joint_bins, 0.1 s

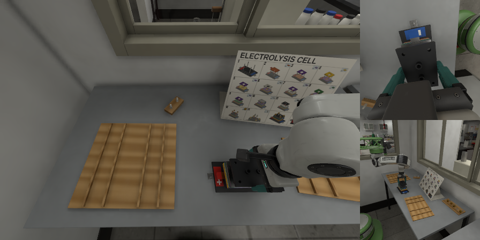R joints 65 103 -116 137 -100 63 -21, 581 -32 114, 0 0 -100, -100 -4 0, 83. Torso joints 472. Base. Camera 511 197 528, 52 2 -85, 3 -100 0

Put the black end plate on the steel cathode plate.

128 127 127 128 127 128 128 200 128 128 128 128
